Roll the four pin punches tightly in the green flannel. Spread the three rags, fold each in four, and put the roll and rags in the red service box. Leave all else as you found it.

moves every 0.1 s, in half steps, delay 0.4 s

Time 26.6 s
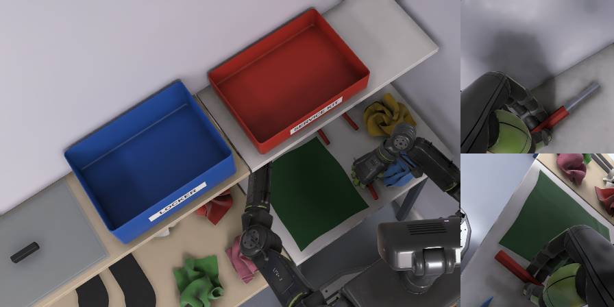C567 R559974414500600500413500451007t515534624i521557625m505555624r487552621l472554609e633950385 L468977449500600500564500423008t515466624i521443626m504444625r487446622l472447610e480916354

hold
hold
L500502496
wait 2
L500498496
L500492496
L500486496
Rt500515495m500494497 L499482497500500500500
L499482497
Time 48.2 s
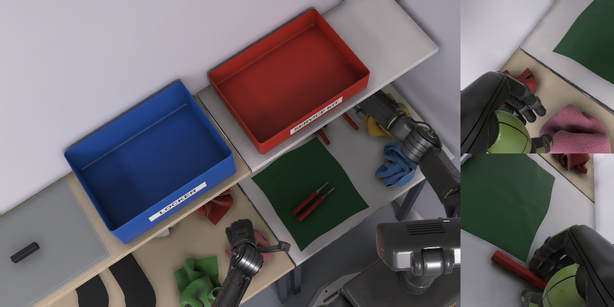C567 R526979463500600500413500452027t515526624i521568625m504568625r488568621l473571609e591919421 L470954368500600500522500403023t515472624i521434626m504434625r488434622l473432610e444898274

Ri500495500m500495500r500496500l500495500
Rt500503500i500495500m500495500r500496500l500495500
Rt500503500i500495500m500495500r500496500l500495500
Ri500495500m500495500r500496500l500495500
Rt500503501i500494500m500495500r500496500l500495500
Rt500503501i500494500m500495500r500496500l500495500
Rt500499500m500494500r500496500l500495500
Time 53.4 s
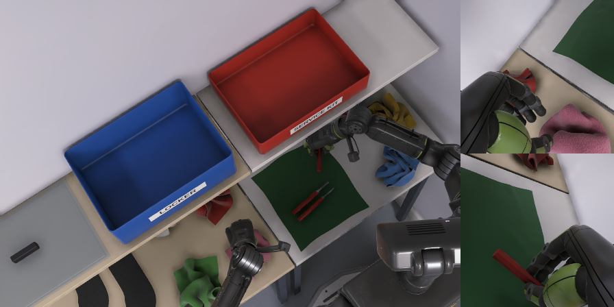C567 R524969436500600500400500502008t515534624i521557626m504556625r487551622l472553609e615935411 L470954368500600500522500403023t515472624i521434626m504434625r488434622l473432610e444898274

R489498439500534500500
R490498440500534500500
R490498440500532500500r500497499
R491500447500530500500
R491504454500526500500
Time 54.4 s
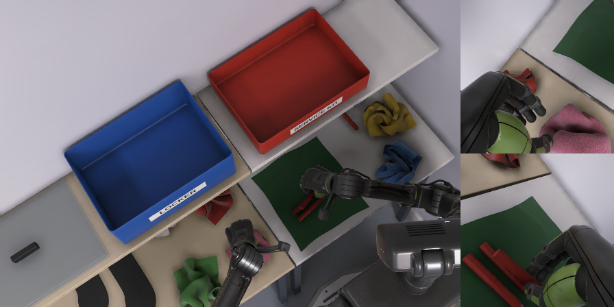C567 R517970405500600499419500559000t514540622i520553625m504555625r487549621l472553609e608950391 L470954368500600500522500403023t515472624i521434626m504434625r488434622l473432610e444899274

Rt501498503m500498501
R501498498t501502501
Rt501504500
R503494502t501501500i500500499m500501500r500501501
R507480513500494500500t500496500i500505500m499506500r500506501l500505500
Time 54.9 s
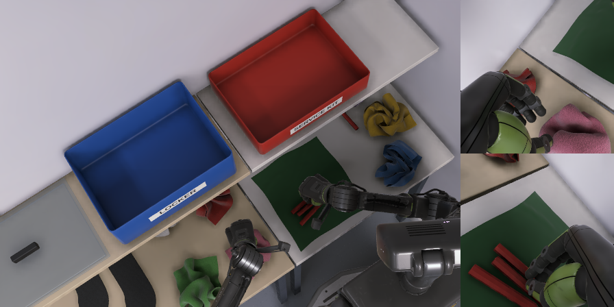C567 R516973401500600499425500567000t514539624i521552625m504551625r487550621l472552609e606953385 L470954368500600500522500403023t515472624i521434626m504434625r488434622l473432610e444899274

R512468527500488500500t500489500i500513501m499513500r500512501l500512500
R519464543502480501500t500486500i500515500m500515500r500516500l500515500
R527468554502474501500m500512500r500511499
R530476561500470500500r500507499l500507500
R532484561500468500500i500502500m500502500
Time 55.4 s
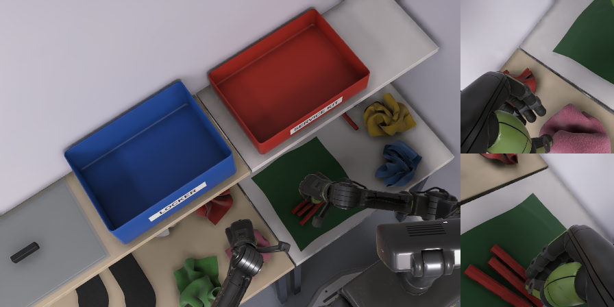C567 R516971402500600500423500564000t515539624i521554625m504554625r487554622l472555609e606953386 L470954368500600500522500403023t515472624i521434626m504434625r488434622l473432610e444899274

R534488562500466500500
R535490565500466500500
R535492565500468500500
R536492563500468500500
R534490562500468500500
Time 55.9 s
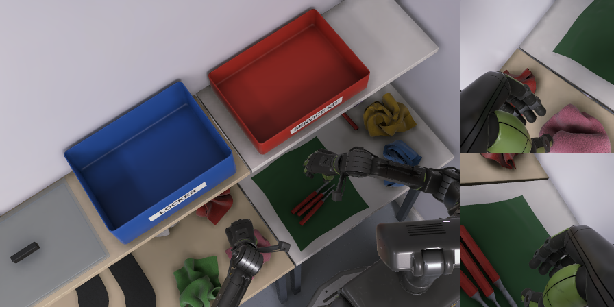C567 R523965418500600500409500542027t515526624i521568625m504568625r487568621l472570609e614945399 L470954368500600500522500403023t515472624i521434626m504434625r488434622l473432610e444899274

R534490562499468502500
R533490564499466502500
R534492562500466500500
R532494561500466500500
R530498561500466500500
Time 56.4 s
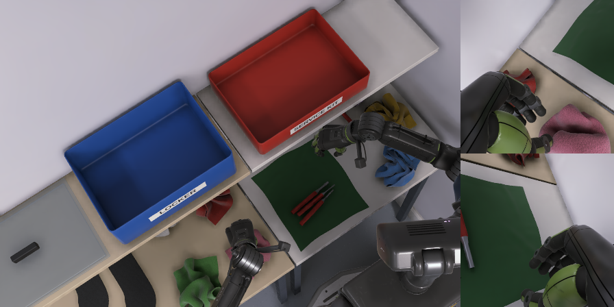C567 R532963436500600500401500512027t515526624i521568625m504568625r487568621l472570609e623935409 L470954368500600500522500403023t515472624i521434626m504434625r488434622l473432610e444898274

R530504558500468500500
R525512553500468500500
R522520551503466499500
R520526550503466499500
R521530548500466500500
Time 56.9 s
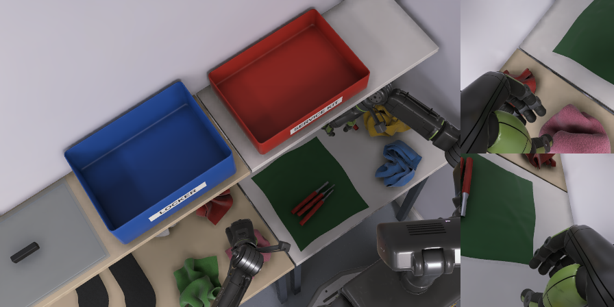C567 R541962454500600500402500480027t515526624i521568625m504568625r487568621l472570609e622927417 L471954368500600500522500403023t515472624i521434626m504434625r488434622l473432610e444898274

R519528545500470500500
R514522536503476499500
R512514523503484499500
R509506509501492498500
hold
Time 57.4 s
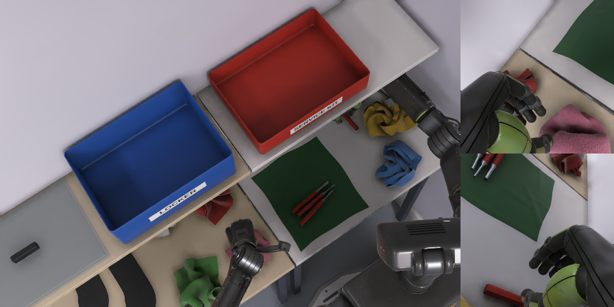C567 R546968467500600499412499453027t515526624i521568625m504568625r487568621l472570609e610919423 L471954368500600500522500403023t515472624i521434626m504434625r488434622l473432610e444898274

hold
hold
hold
hold
R501502498
R502504497
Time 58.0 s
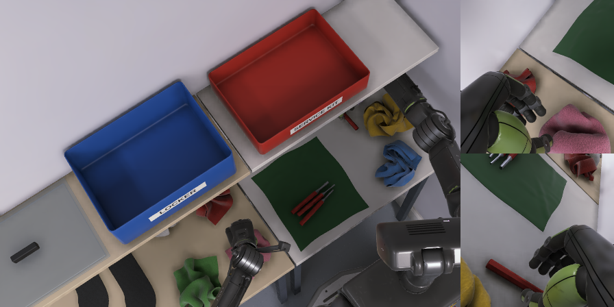C567 R548972473500600500419500442027t515526624i521568625m504568625r487568621l472570609e599912426 L471954368500600500522500403023t515472624i521434626m504434625r488434622l473432610e444898274

R502504497
R504506497
R501506498
R501506498499500502500
R501506498
R502506497
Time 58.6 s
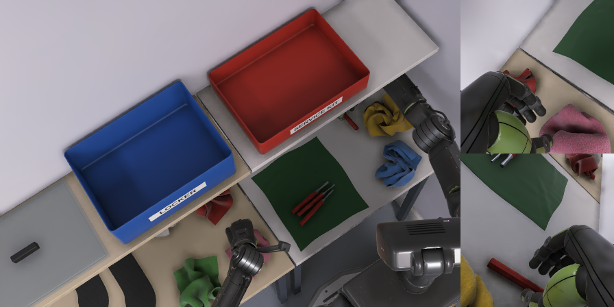C567 R548973473500600500418500442027t515526624i521568625m504568625r487568621l472570609e599912426 L470954368500600500522500403023t515472624i521434626m504434625r488434622l473432610e444898274

R502504497
R502506497
R502506497
R501506498
R501506498
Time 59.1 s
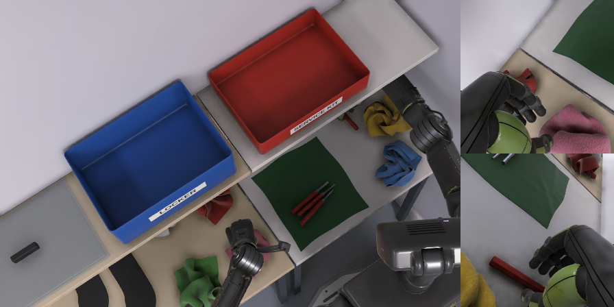C567 R548976473500600500419500442027t515526624i521568625m504568625r487568621l472570609e597912426 L470954368500600500522500403023t515472624i521434626m504434625r488434622l473432610e444898274

R502504497
R502506497
R504506497
R502504497
R502498497
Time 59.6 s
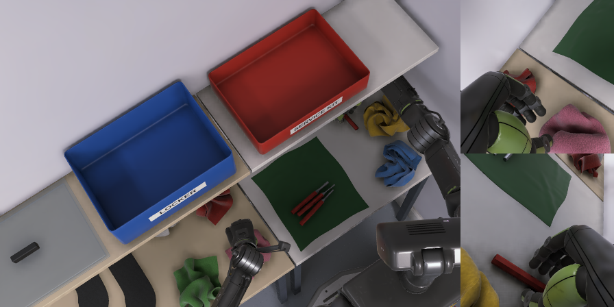C567 R548978473500600500418500442027t515526624i521568625m504568625r487568621l472570609e596912425 L470954368500600500522500403023t515472624i521434626m504434625r488434622l473432610e444898274

hold
hold
hold
hold
hold
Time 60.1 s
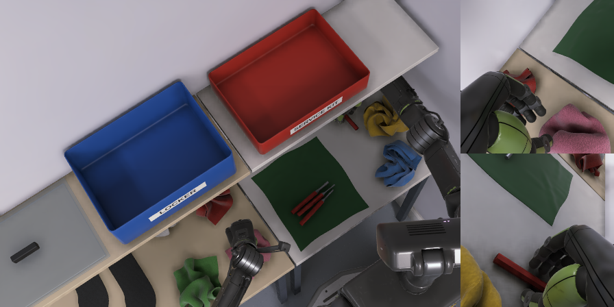C567 R548979473500600500419500442027t515526624i521568625m504568625r487568621l472570609e595912425 L470954368500600500522500403023t515472624i521434626m504434625r488434622l473432610e444898274

Rt500506500i500496500m500495500r500496500l501494500
hold
Rt500506500i500496500m500495500r500496500l500494500
Rt500505500i500496500m500495500r500496500l500494500
Rt500505500i500496500m500495500r500496500l500494500
Rt500505500i500495500m500495500r500496500l500494500
Rt500506500i500495500m500495500r500496500l500494500
Rt500501499i500495500m500500499r500496500l500494500
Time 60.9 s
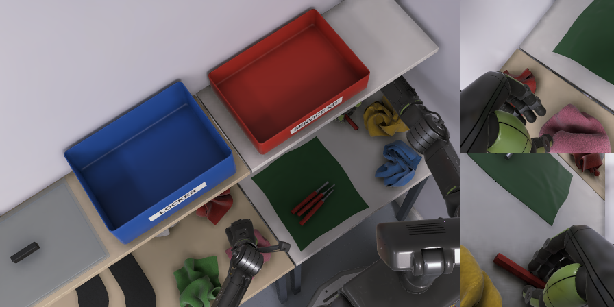C567 R548979473500600500419500442017t515531625i521564625m504563625r487564621l472564609e595912425 L471954368500600500522500403023t515472624i521434626m504434625r488434622l473432610e444898274

Rt500504498i500499499m500499499r500493500l500498500
Rt501510497i500497499m500497499
Rt501516496i499495498m500496499
R501500498t502517495i499493498m500496499r501499499
Rt501516495i499492497m501495498r501498499
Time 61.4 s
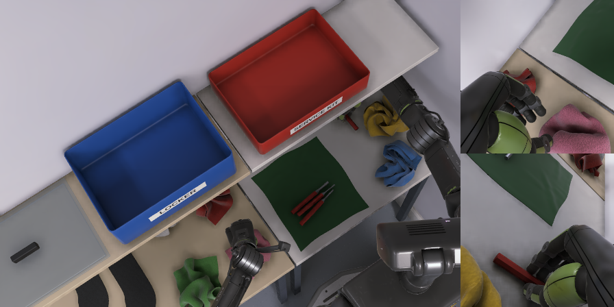C567 R548979473500600500419500442010t515533625i521558626m504559625r487558621l472554610e595912425 L470954368500600500522500403023t515472624i521434626m504434625r488434622l473432610e444898274

Ri500491497
Rr500499500
R502502497
hold
R504500497
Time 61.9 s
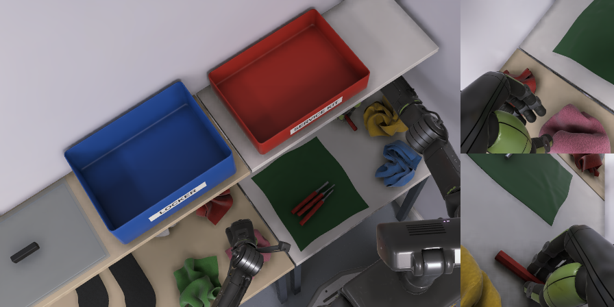C567 R548979473500600500419500442008t515536625i520559625m504558626r488555621l472555610e594911425 L470954368500600500522500403023t515472624i521434626m504434625r488434622l473432610e444898274

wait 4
R502502497
hold
hold
R504496497
R505492496
R505488496
R503484495
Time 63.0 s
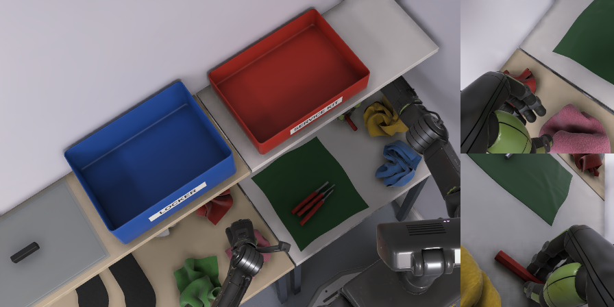C567 R548979473500600500419500442008t516536625i521559625m504558626r488555622l472555610e594911425 L471954368500600500522500403023t515472624i521434626m504434625r488434622l473432610e444898274

R502484497
R502484497
hold
hold
Rt500515495m500494497r500498499
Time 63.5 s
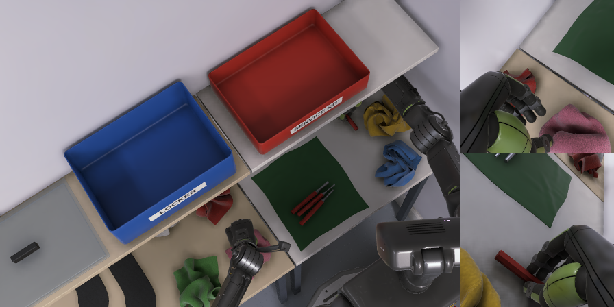C567 R548977472500600500419500442008t516536625i521559626m504558626r488555622l472555610e598913425 L471954368500600500522500403023t515472624i521434626m504434625r488434622l473432610e444898274

hold
hold
R498492492503504499500
R496488482503510499500
R495484472500516500500
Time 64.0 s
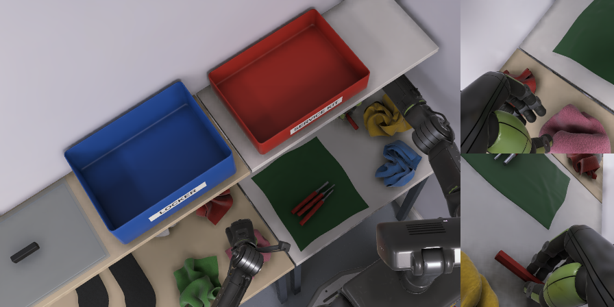C567 R548976472500600500418500442008t516536625i521559626m504558626r488555621l472555610e599914425 L470954368500600500522500403023t515472624i521434626m504434625r488434622l473432610e444898274

R490480465499520502500
R486478455500526500500
R482476446500530500500
R479478443500532500500
R476482441499534502500
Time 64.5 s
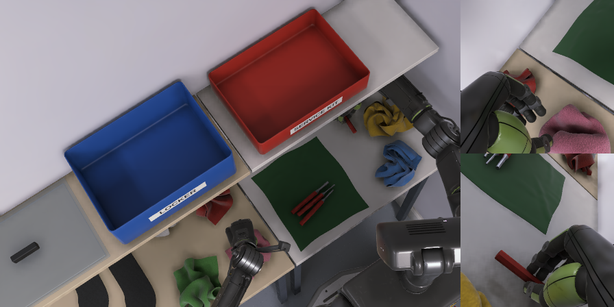C567 R547973468500600500414500450008t516536625i521559626m504558625r487554621l472555610e606919423 L471954368500600500522500403023t515472624i521434626m504434625r488434622l473432610e444898274

R474488440499534502500
R472494436500532500500
R472498436500532500500
R472498436499534502500
R472498436499534502500
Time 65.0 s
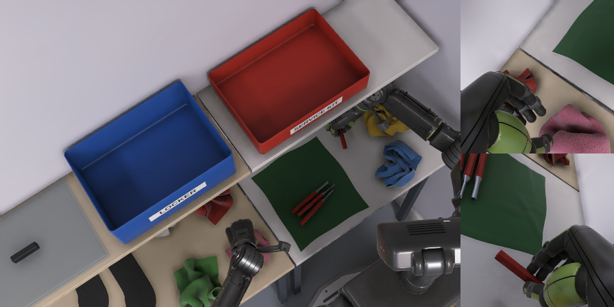C567 R542969455500600501403501474008t516536625i521559626m504558625r487554621l472555610e620928416 L471954368500600500522500403023t515472624i521434626m504434625r488434622l473432610e444898274

R472500436500532500500
R472500436500532500500
R472498436499534502500
R473498437500534500500
R473498437500532500500t499514495m500494497r501500500
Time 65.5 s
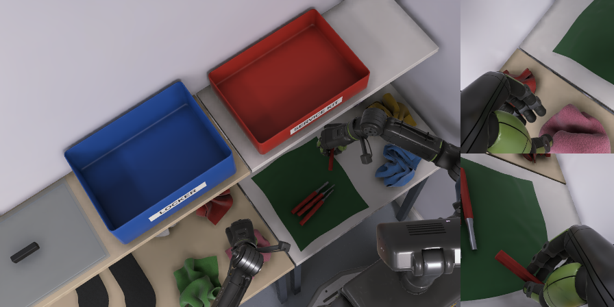C567 R533969436500600501400500508008t516536625i521559626m504558625r487554621l472555610e625935409 L470954368500600500522500403023t515472624i521434626m504434625r488434622l473432610e444898274

R473498437500532500500
R474500440500532500500
R475502447500530500500
R476502452500526500500
R481504464500520500500
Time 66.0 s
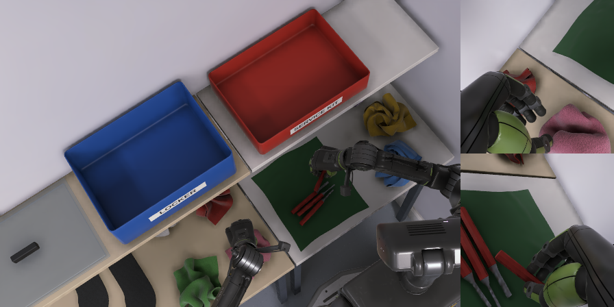C567 R525969418500600501408500538008t515536625i521559625m504558625r488554621l472555610e620944400 L470954368500600500522500403023t515472624i521434626m504434625r488434622l473432610e444898274

R483508472502516501500
R487510479502514501500
R487510482500512500500
R490508485500508500500e484504491
R491506488500506500500e490498501
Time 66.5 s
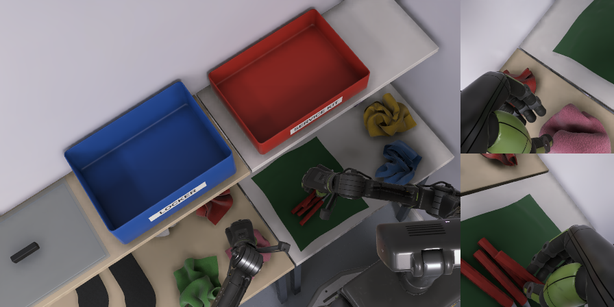C567 R519970406500600500419500558008t515535625i521559625m504558625r488554621l472555610e609951390 L470954368500600500522500403023t515472624i521434626m504434625r488434622l473432610e444899274

R494504490499506502500e493496508
R497502494e497496510
R499500497500502500500e499498506
hold
hold
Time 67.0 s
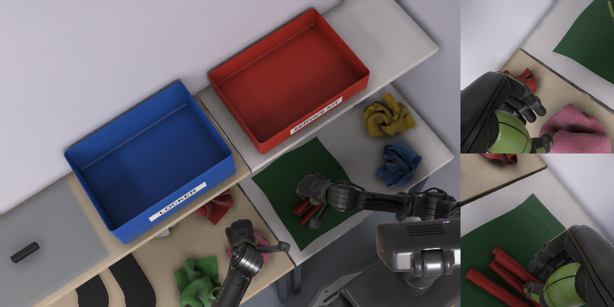C567 R515973401500600501425500566008t515535625i521559625m504558625r488554621l472555610e605953386 L470954368500600500522500403023t515472624i521434626m504434625r488434622l473432610e444899274

R503498499
hold
Rt500514495r499501500
R504498500
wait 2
R502498501
hold
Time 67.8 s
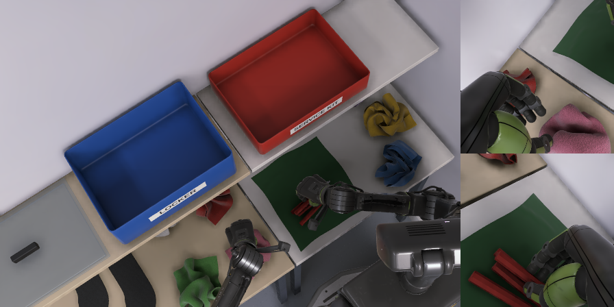C567 R514973401500600501427500568008t515535625i521559625m504558625r488555621l472555610e604952387 L470954368500600500522500403023t515472624i521434626m504434625r488434622l473432610e444899274

hold
R503498499
R503502499
R503504499500502500500
R503504499
R501504498500502500500
R501504498
R503504499499502502500
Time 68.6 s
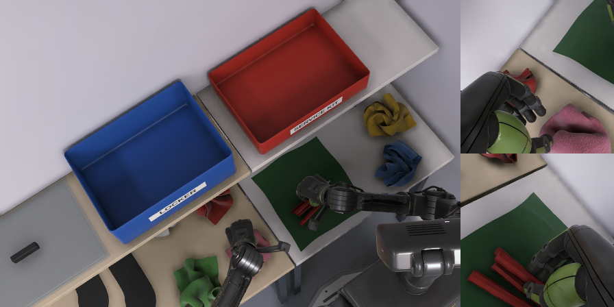C567 R514974401500600501427500568008t515535625i521558625m504558625r487555621l472555610e605952387 L470954368500600500522500403023t515472624i521434626m504434625r488434622l473432610e444899274

R503498499500500500500
hold
R503498499500500500500
hold
hold
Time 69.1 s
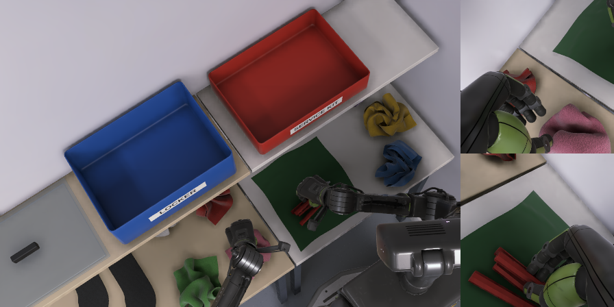C567 R514975401500600500428499569008t515535625i521558625m504558625r487555621l472555610e605953386 L470954368500600500522500403023t515472624i521434626m504434625r488434622l473432610e444899274

hold
hold
R502496501500502500500t500511497i500494498r500499500
Rt500504499i500498499m500498499
R503496499500502500500t500499500i500501500m500501500r500501500l500501500
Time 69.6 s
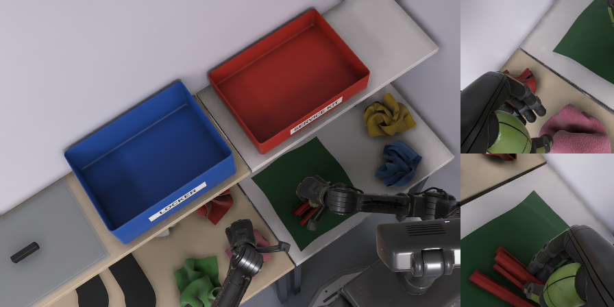C567 R514975401500600500428500569008t515535625i521558625m504558625r487555621l472555610e605952386 L470954368500600500522500403023t515472624i521434626m504434625r488434622l473432610e444899274

R503496499500502500500t500497500i500503500m500503500r500504500l500503500
Rt500496500i500504500m500505500r500506500l500505500
Rt500496500i500503500m500504500r500506500l500506500
Rt500498500l500507500
Rr500503500l500506500
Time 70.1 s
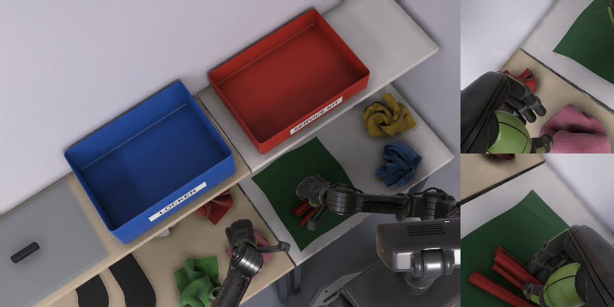C567 R514975401500600500429500570010t515534625i521559625m504558625r487555621l472555610e604953386 L470954368500600500522500403023t515472624i521434626m504434625r488434622l473432610e444899274

R503496499t500496500i500505500m500505500r500506500l501508500
R503494499t500484500i500517500m500516500r500518500l500515500
R503492499499502502500t500475500i500525500m500525500r500524501l500522500
R501490498m500521500
R502490497500502500500r500511500l501510499
